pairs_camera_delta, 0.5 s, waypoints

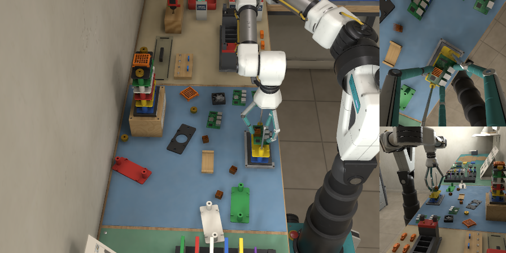R 241 17 1540, 2 65 76, 100 3 -5, 57, tips 0 -32 198, 33 17 199, -32 17 199. Base. Camera 1283, -2 -65 -76

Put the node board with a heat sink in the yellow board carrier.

position x=+2 y=+22 z=+24 rotation rx=+0.0 ry=+0.0 rz=+0.0 grip=-15 thumb thumb_x=+0 thumb_y=+2 thumb_z=-1 index index_x=-12 index_y=-3 index_z=-2 middle middle_x=+13 middle_y=-3 middle_z=-3 | base forward=+0 left=+0 turn_left=+0.0
